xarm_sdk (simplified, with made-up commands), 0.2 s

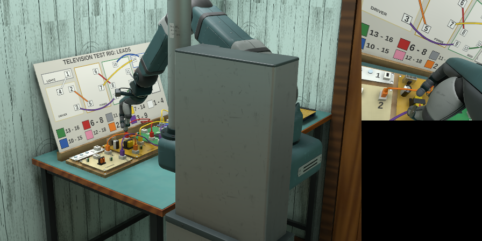R 240 682 122, -13 8 -99, 47 88 1, 11, tips 15 28 124, 16 65 126, 6 44 74. Base. Camera -927 -566 698, 73 61 -31, 65 -76 0
arm.set_servo_cartesian([239.8, 682.4, 122.0, 179.7, -8.8, 152.1])
arm.set_gripper_position(101)
arm.move_thumb(15.0, 27.9, 124.1)
arm.move_index(15.6, 64.9, 125.6)
arm.move_middle(6.1, 43.7, 74.3)
base.move(0.0, 0.0, 0.0)

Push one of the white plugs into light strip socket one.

arm.set_servo_cartesian([291.0, 654.0, 120.5, 179.9, -19.0, 134.5])
arm.set_gripper_position(103)
arm.move_thumb(15.2, 27.7, 124.0)
arm.move_index(15.5, 65.3, 125.6)
arm.move_middle(6.2, 43.3, 74.9)
base.move(-0.2, 0.0, 0.0)
